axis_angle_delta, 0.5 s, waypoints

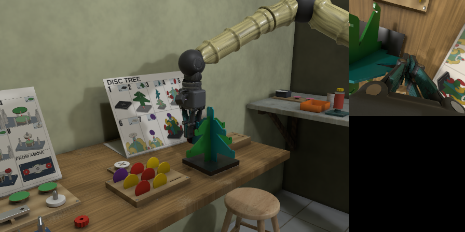R 712 97 97, 0 0 -100, 98 -18 0, 2. Camera 102 863 411, 65 -72 -25, -75 -67 -2

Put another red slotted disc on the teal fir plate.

position: 0.0 0.0 0.0; rotation: -0.08 1.00 0.01 0.3; gripper: 2.4
